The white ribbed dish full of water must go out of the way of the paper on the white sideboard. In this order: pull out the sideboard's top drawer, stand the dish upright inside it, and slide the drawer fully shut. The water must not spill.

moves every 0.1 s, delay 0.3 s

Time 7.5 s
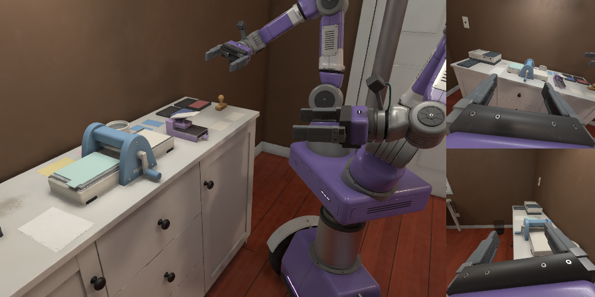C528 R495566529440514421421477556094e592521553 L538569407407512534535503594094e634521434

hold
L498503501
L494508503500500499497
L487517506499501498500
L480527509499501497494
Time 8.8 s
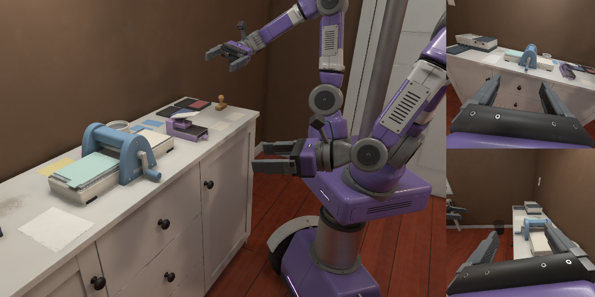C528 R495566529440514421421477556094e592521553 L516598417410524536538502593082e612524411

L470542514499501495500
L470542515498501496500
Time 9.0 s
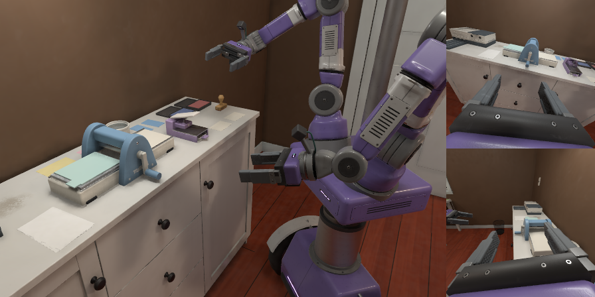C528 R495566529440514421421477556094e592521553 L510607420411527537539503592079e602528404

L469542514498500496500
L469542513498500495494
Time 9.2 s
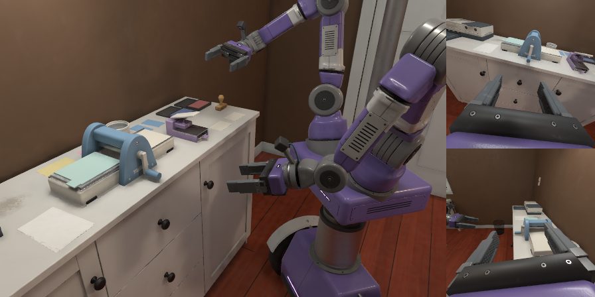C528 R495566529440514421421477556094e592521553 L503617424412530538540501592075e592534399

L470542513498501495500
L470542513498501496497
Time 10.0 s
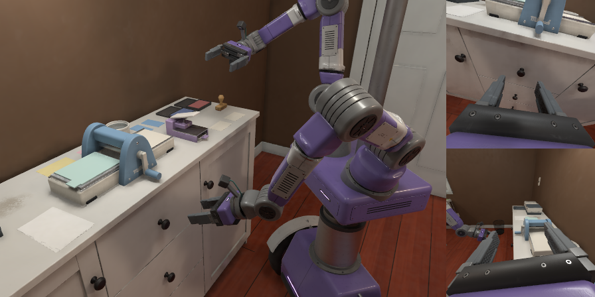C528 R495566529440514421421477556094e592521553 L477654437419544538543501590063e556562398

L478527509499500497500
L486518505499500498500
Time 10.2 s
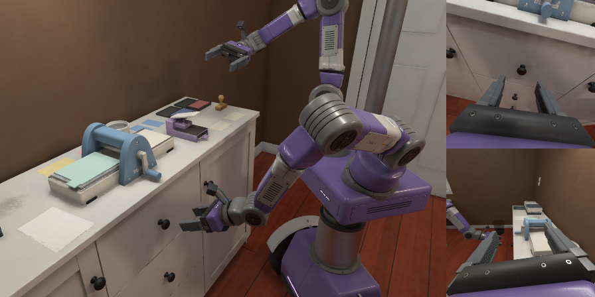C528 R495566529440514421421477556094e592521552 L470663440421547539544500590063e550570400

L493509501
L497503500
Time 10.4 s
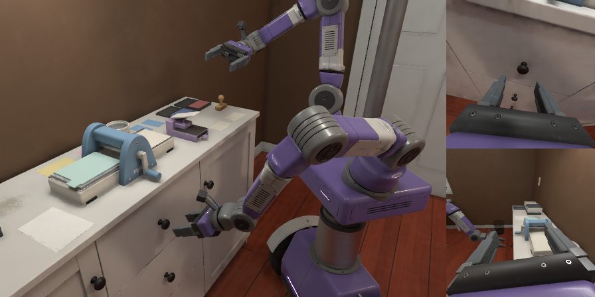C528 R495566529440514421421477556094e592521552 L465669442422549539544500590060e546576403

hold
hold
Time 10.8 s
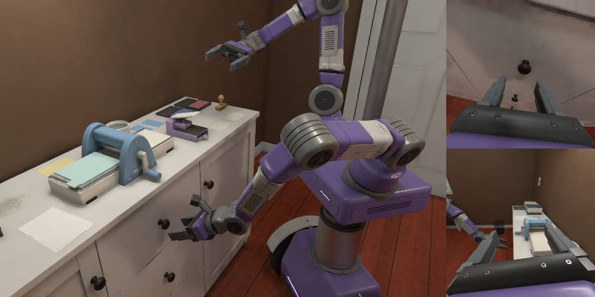C528 R495566529440514421421477556094e592521552 L464672443422550538544500590060e544578404

L493502504500500500496
L487504508
L483505510500500500493
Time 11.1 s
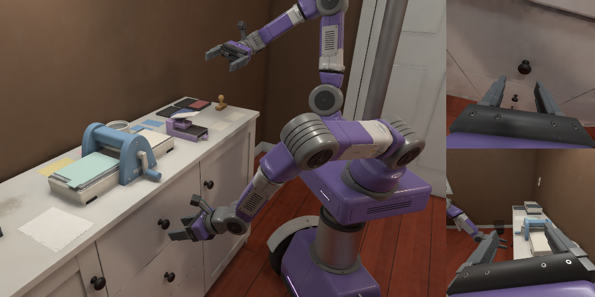C528 R495566529440514421421477556094e592521553 L463672443422550538544500590060e544578404

L481506512
L481506512
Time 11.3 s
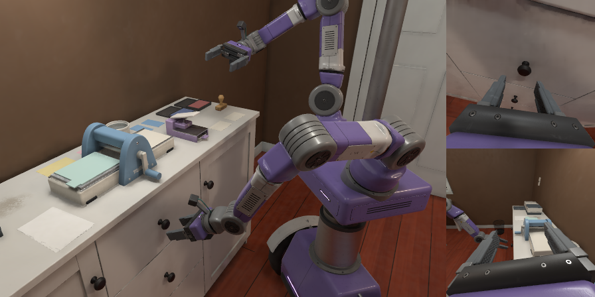C528 R495566529440514421421477556094e592521553 L461672445422550538544500590060e543580405

L485505509
L491503505
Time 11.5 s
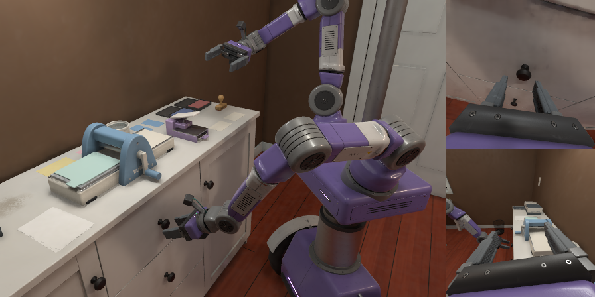C528 R495566529440514421421477556094e592521552 L456674447422550538544500590053e541583408

L496501503
hold
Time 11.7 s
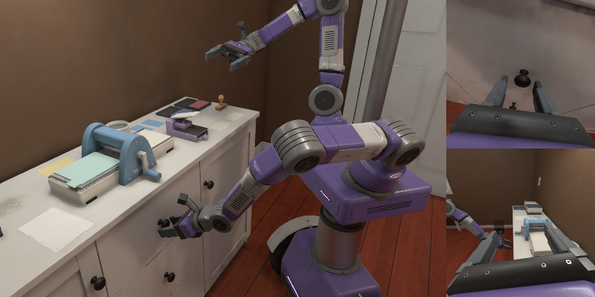C528 R495566529440514421421477556094e592521552 L453675449422550538544500590053e539585410

hold
L500500499500500500460
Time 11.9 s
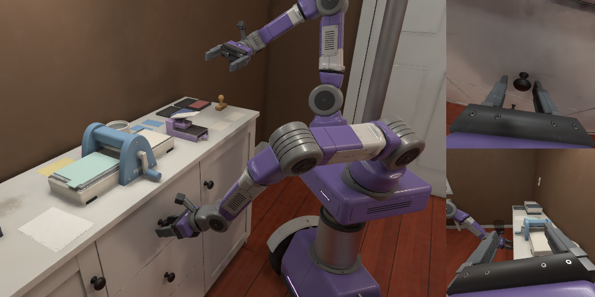C528 R495566529440514421421477556094e592521552 L452675450422550538544500590053e539586411

L500499499500500500460
L500500500500500500460
L500500500
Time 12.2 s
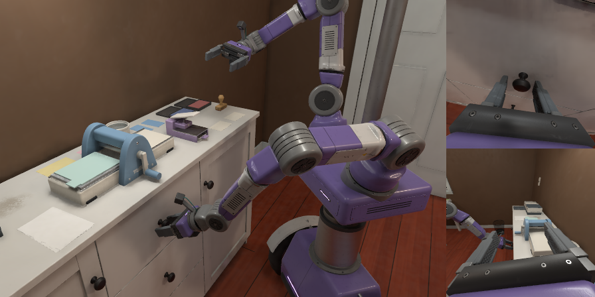C528 R495566529440514421421477556094e592521553 L452675450422550538544500590053e539586411

L500500500500500500460
L500500500500500500464
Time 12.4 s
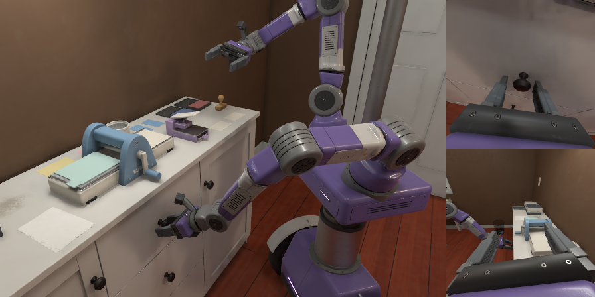C528 R495566529440514421421477556094e592521553 L452675450422550538544500590053e539586411

L500500499
hold
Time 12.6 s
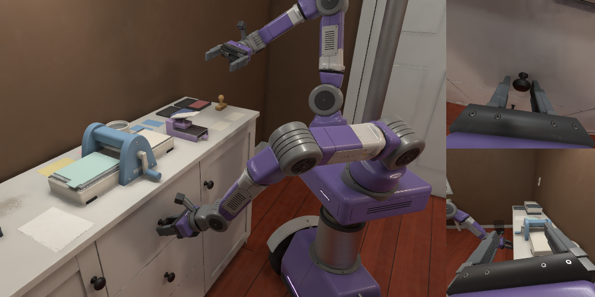C528 R495566529440514421421477556094e592521553 L452675450422550539544500590035e539586411

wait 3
R494502500501502500500 L503500497
R486504501503504499500 L506500495
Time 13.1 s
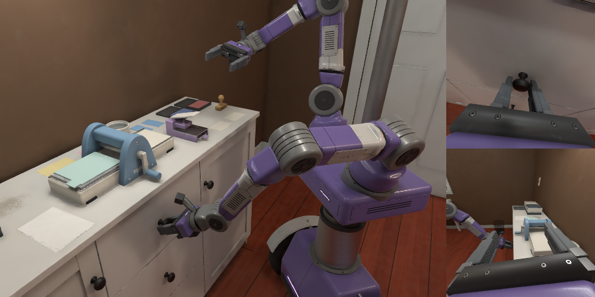C528 R495566529440514421421477556094e592521553 L452675450423550539545500590035e539586410

R474508501506507498500 L513500491
R463512502508510498500 L522500486
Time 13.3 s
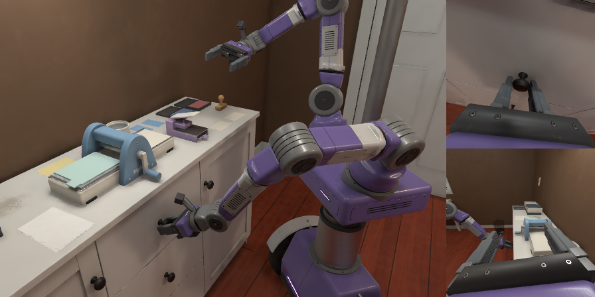C528 R494566529439514422421477557094e592521553 L452675450423550539545500589035e539586410

R455514503508512497500 L531500480
R450515503508513496500 L535500478
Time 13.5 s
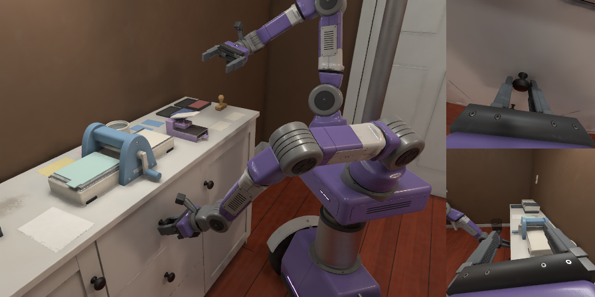C528 R489568530436519425423476559094e590522553 L454675449423550539545500589035e540585409

R448516504508515496500 L536500477
R448517504507515496500 L539500476
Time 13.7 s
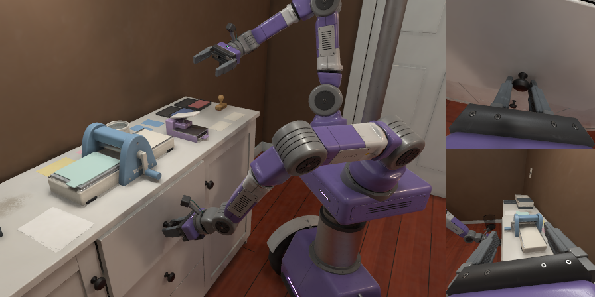C528 R479571530431524432428473564094e585522555 L460675445423550539545500589035e542583406

R450519504506515496500 L541500474
R451522504505516495500 L541500474
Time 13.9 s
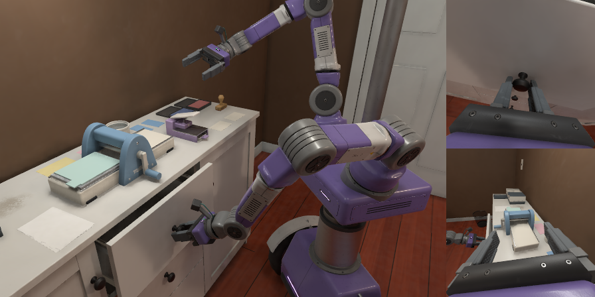C528 R468574531425530441434472570094e579524556 L468675441423550539545500589035e545580402

R452525504503517494500 L540500475
R454527504502517493500 L540500475
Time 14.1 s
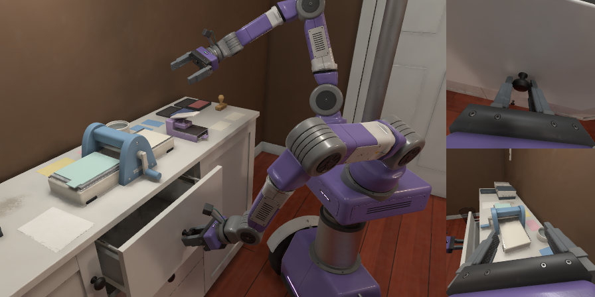C528 R457579532420535451441470575094e571526557 L477675435423550539545500589035e549578397

R458530504500516492500 L540500474
R461531504499516492500 L540500474
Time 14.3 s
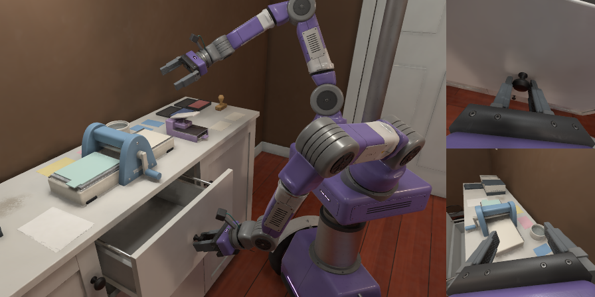C528 R446584533417540462449471581094e563528557 L486675430423550539545500589035e553576393

R464532504498516492500 L538500476
R467531504497516492500 L535500478
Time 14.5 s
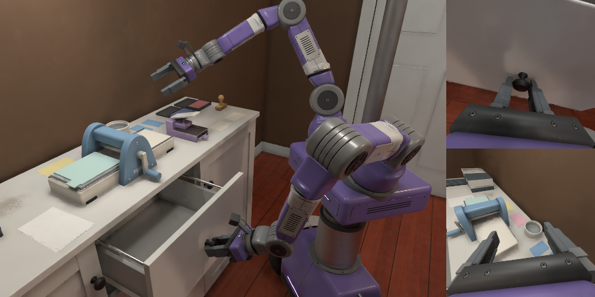C528 R437591533415545472457474586094e554532556 L494675425423550539545500589035e557575389

R469529505495516492500 L528500481
R471528504494515492500 L522500485
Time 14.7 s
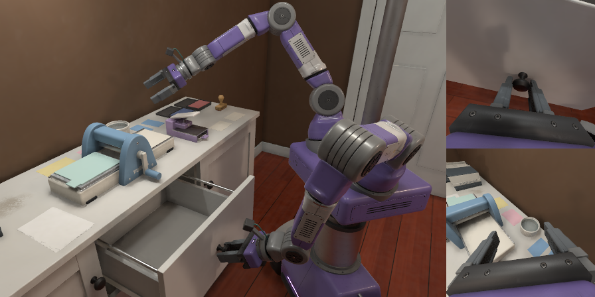C528 R429598534416550481466477591094e546537555 L503675420423550540545499589035e562573385

R473527504494515492500 L514500490
R474525503494515493500 L509500493
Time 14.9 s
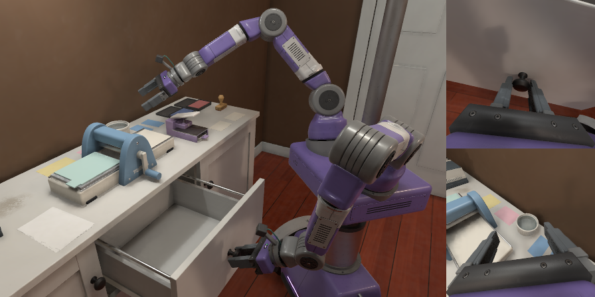C528 R422604535417555489475482595094e539542554 L509675416423550540546499589035e566573382

R477522502493514494500
R481519502492513494500 L502500497
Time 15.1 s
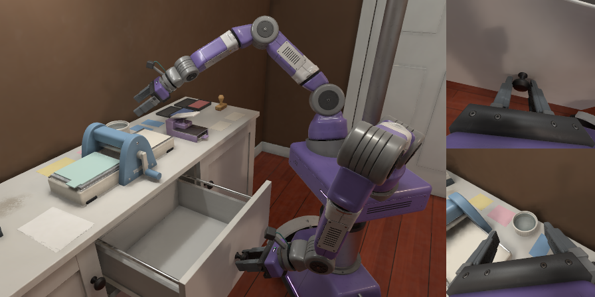C528 R417611536420560495485488598094e532549553 L512675414423550540546499589035e568573381

R487513502494510496500
R492508501497506498500
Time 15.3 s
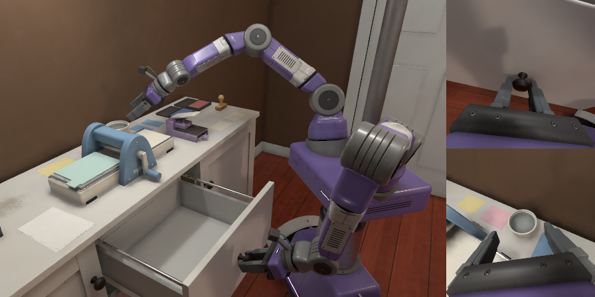C528 R411616536423563500495494600094e527555551 L513675413423550540546499589035e568572380

R496503500499503499500
hold
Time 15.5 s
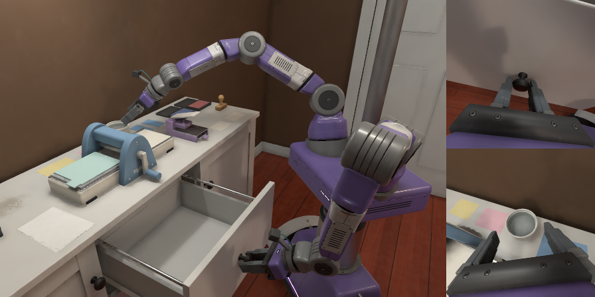C528 R408619537425566503503499600094e523560549 L514675413423550540546499589035e568572380

hold
hold
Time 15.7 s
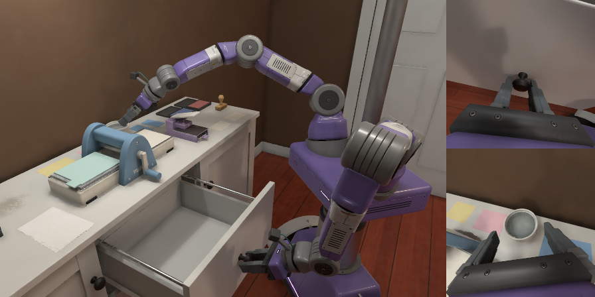C528 R407620537426567504506500600094e522561548 L514675413423550540546499589035e568572380

R499501501
R496504501
R493507500
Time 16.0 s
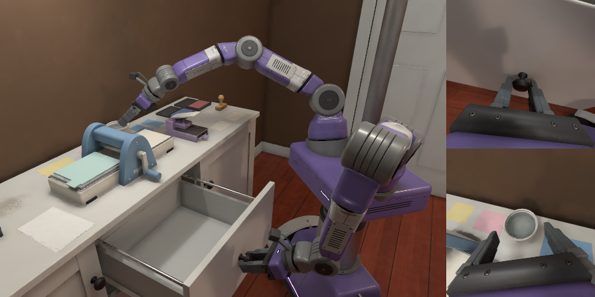C528 R407620537426567504506500600094e522561548 L514675413423550540546499589035e568572380

R490509500
R487511500
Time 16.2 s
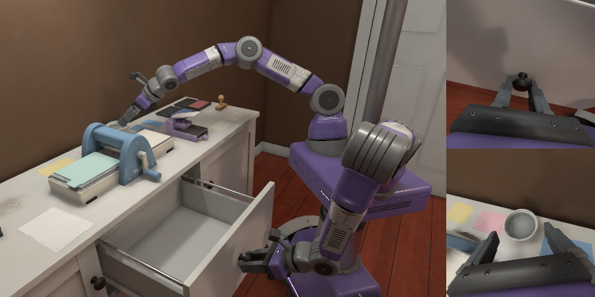C528 R407620537426567504506500600094e521562548 L514675413423550540546499589035e568572380

R485513501
R486513501
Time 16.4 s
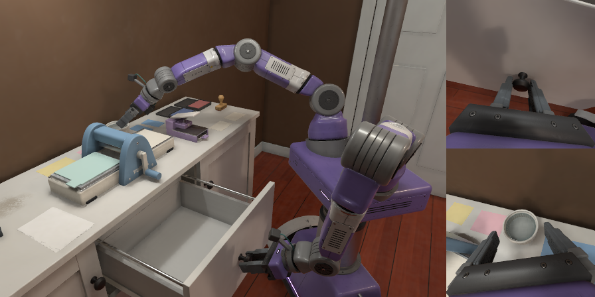C528 R404622537426567504506500600094e520566547 L514675413423550540546499589035e568572380

R488510500
R492507500
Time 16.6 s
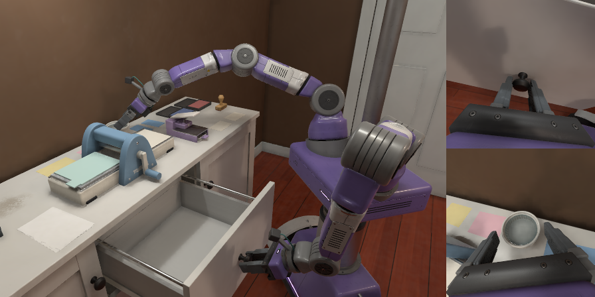C528 R401625537426567504506500600094e517571546 L514675413423550540546499589035e568572380

R495504500
hold
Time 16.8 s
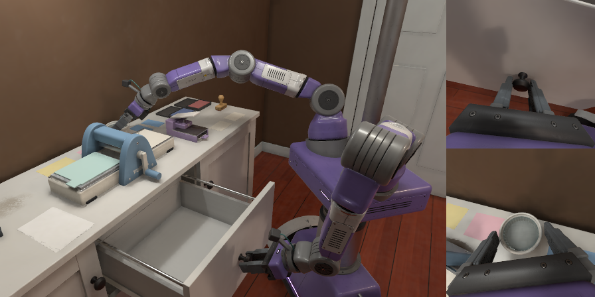C528 R399628537426567504506500600094e515576545 L514675413423550540546499589035e568572380

R499500500
hold
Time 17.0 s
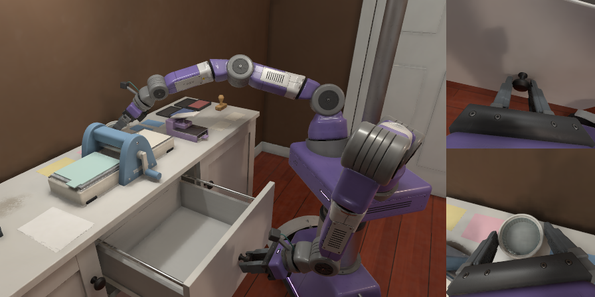C528 R397629537426567504506500600094e514578544 L514675413423550540546499589035e568572380

R500500499500500500460
R500500499500500500460
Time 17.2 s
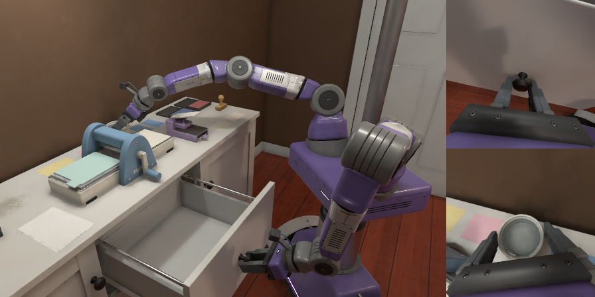C528 R397629537426567504506500600094e514578544 L514675413423550540546499589035e568572380

R500500500500500500460
hold
R500500500500500500490
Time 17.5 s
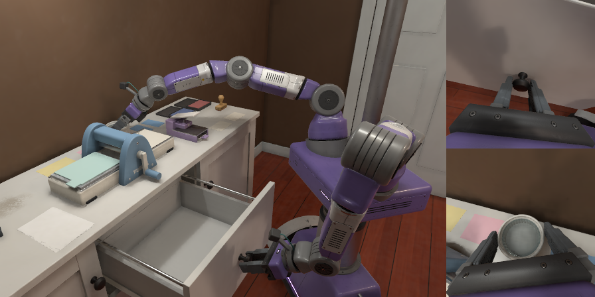C528 R397629537426567504506500600094e514578544 L514675413423550540546499589035e568572380

R500500500500500500490
R500500500500500500490
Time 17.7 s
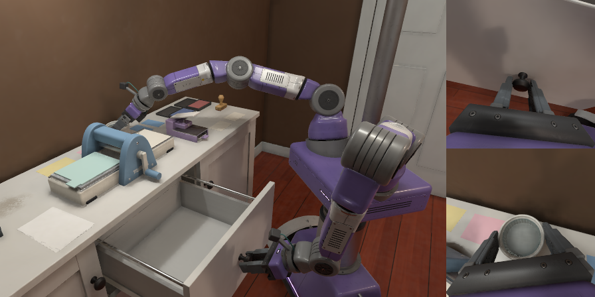C528 R397629537426567504506500600088e514578544 L514675413423550540546499589035e568572380

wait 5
R500498500
R501495500
R501490500
R502484499
R504478499
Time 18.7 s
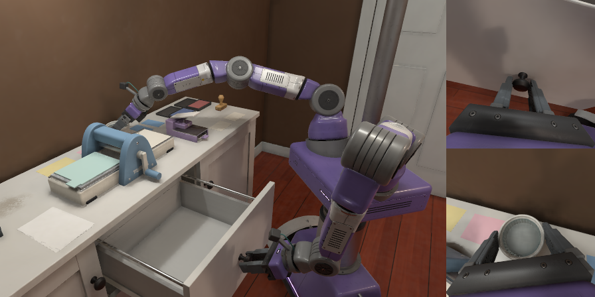C528 R397629537426567504506500600088e514578544 L514675413423550540546499589035e568572380

R506475498
R509475496
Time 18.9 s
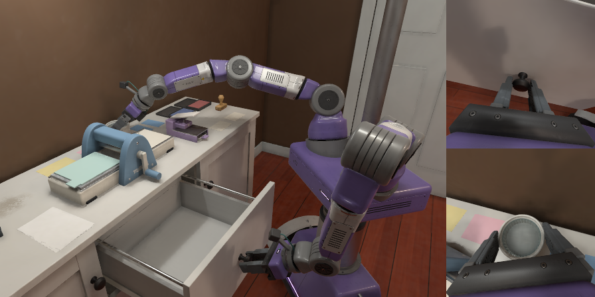C528 R397627537426567504506500600088e515576544 L514675413423550540546499589035e568572380

R511477496
R510481497
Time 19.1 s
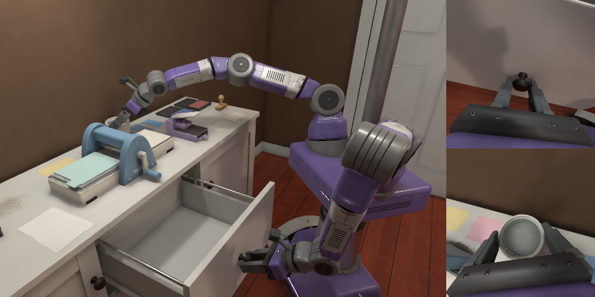C528 R398622537426567504506500600088e516573545 L514675413423550540546499589035e568572380

R508485497
R505490497
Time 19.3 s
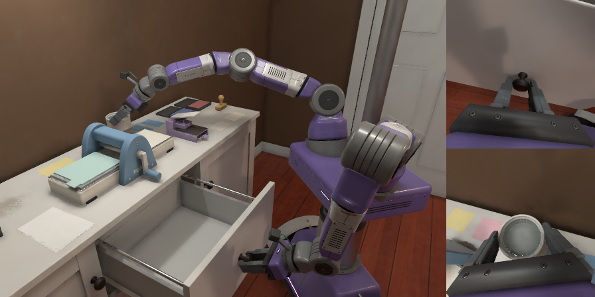C528 R400617536426567504506500600088e518568546 L514675413423550540546499589035e568572380

R503493499
hold
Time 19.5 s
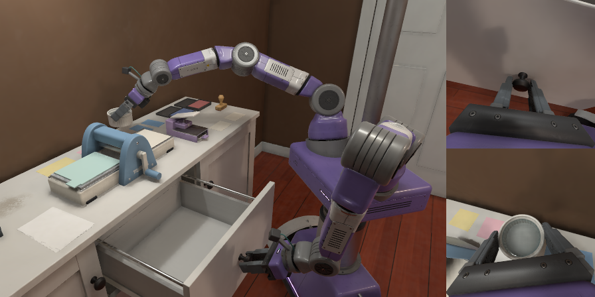C528 R403613536426567504506500600088e520565546 L514675413423550540546499589035e568572380

R500498500
hold
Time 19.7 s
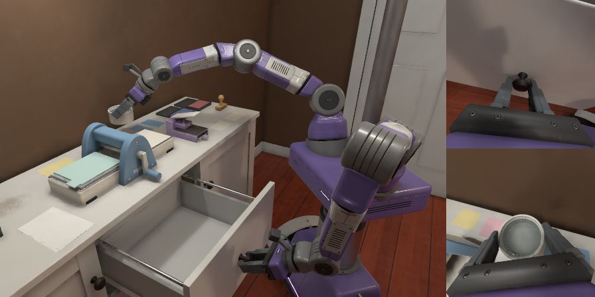C528 R403611535426567504506500600088e520564546 L514675413423550540546499589035e568572380

hold
hold
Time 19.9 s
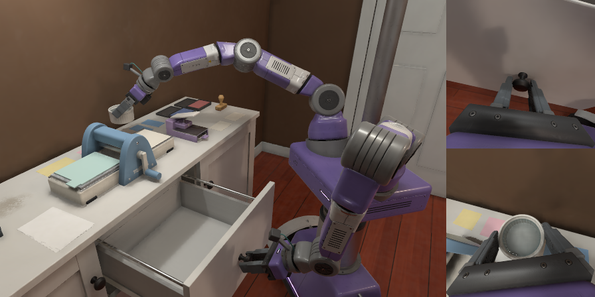C528 R404611535426567504506500600088e520564546 L514675413423550540546499589035e568572380

R503498498
R507498495500499501500
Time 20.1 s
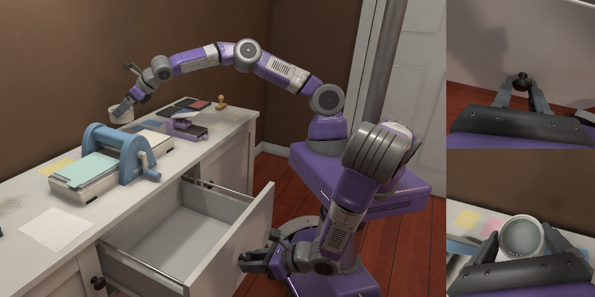C528 R404611535426567504506500600088e520564546 L514675413423550540546499589035e568572380

R512496489
R517496484500499500500
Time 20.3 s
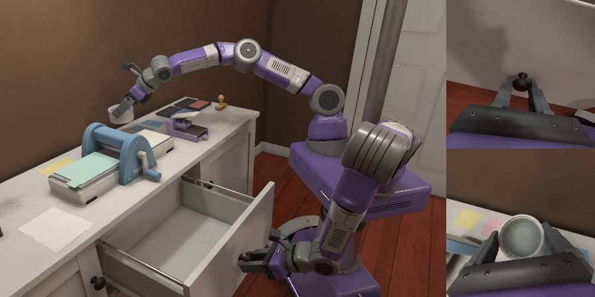C528 R404611535426567504506500600088e521563546 L514675413423550540546499589035e568572380

R523494478500498500500
R529494475500497500500
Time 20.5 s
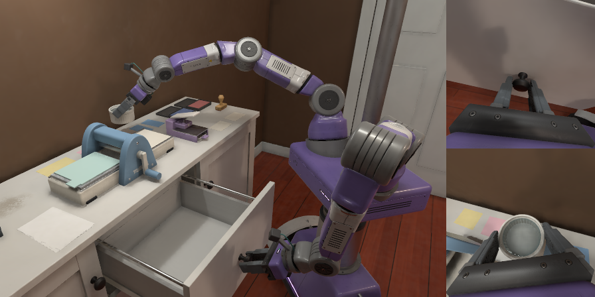C528 R405611534426567504505500600088e522560547 L514675413423550540546499589035e568572380

R536494472500496500500
R542496469500496499500
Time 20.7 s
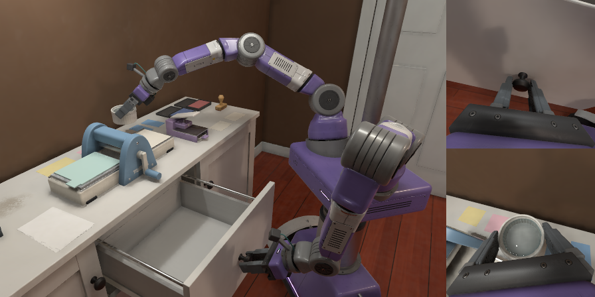C528 R409610530425567503504500600088e526555546 L514675413423550540546499589035e568572380

R545498468500497499500e526469490
R546499469500497500500e526472489
